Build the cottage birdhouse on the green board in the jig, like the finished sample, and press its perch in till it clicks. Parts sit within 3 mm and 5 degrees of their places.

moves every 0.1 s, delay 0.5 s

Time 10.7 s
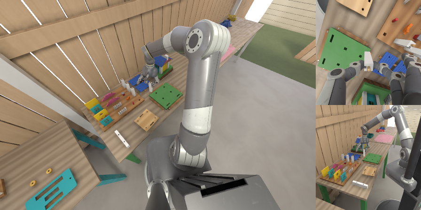C558 R491658406495600502409495541017t500479675i530598675m500519677r470598675e541541332

R501510501
R499505500
R500503499501500500500
R500502500
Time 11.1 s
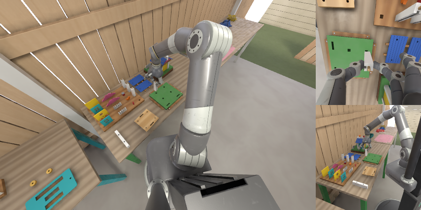C558 R499664410496600504427494568017t500479675i530595676m500519677r470595676e541543334

hold
hold
R500500500
R500504499
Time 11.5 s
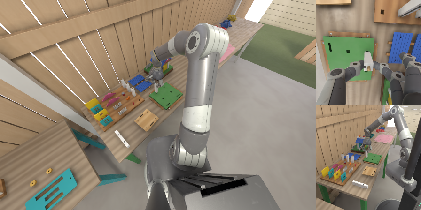C558 R500668410496600504429494570017t500479675i530595676m500519677r470595676e541544335

R499507499500501501500
R499508500
R500508500
R500507500
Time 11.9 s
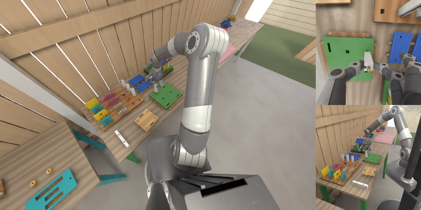C558 R500668410496600505429494570017t500479675i530595676m500519677r470595676e541544335

R500505500
R501504500
R501503500
R500502500
